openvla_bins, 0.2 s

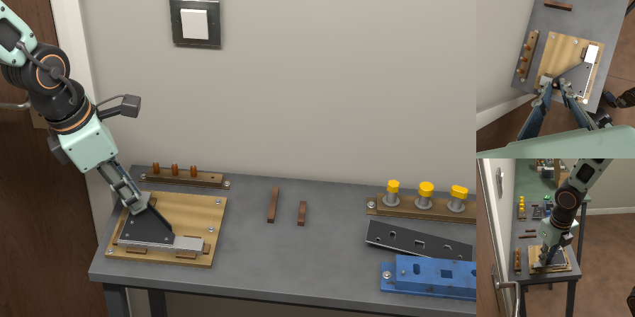R -166 58 1153, 34 63 70, 37 59 -72, 21. Camera 829, -2 -77 -64

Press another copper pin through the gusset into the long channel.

132 115 123 128 118 119 38
